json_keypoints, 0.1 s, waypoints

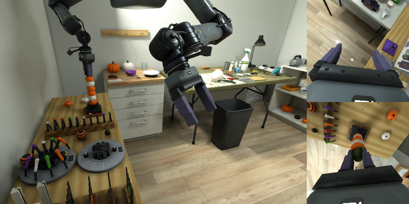R 233 -191 1011, 0 0 -100, 14 -99 0, 28. L 237 631 1086, -9 64 -77, 99 14 0, 94. Base. Camera 592 852 1297, -59 -69 -42, -77 64 2
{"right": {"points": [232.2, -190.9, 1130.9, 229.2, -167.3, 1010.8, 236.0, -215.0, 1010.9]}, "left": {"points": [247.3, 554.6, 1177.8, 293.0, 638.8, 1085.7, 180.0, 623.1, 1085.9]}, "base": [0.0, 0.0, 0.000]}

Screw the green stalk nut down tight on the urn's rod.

{"right": {"points": [230.6, -189.1, 1129.9, 241.9, -171.5, 1009.9, 220.0, -207.8, 1010.0]}, "left": {"points": [246.8, 554.8, 1177.8, 292.5, 639.0, 1085.8, 179.6, 623.3, 1086.0]}, "base": [0.4, -0.2, 0.000]}
